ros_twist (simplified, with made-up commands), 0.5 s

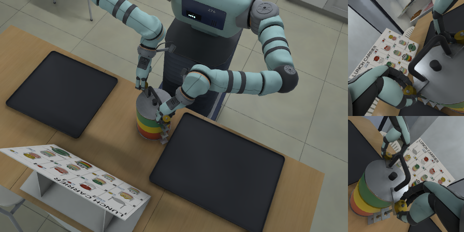R 522 -76 182, 0 0 -100, 100 4 0, 17, tips 9 25 104, 21 56 105, 5 54 105. L 616 56 184, 0 1 -100, -81 59 0, 22, tips 14 -22 105, 21 -55 106, 6 -58 105. Base. Camera 1118 222 1125, -48 -13 -87, -40 91 8

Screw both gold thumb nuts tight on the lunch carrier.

right_twist: {linear: {x: 0.002, y: 0.004, z: 0.000}, angular: {x: -0.01, y: 0.00, z: -0.77}}
right_gripper: {position: 0.002}
right_thumb: {thumb_x: 0.001, thumb_y: -0.003, thumb_z: 0.000}
right_index: {index_x: 0.000, index_y: 0.002, index_z: 0.001}
right_middle: {middle_x: 0.001, middle_y: 0.000, middle_z: 0.001}
left_twist: {linear: {x: 0.000, y: 0.000, z: 0.000}, angular: {x: 0.00, y: 0.00, z: 0.00}}
left_gripper: {position: 0.003}
left_thumb: {thumb_x: 0.009, thumb_y: -0.046, thumb_z: -0.018}
left_index: {index_x: -0.004, index_y: 0.021, index_z: -0.008}
left_middle: {middle_x: -0.002, middle_y: 0.025, middle_z: -0.010}
cmd_vel: {linear: {x: 0.000, y: 0.000}, angular: {z: 0.000}}
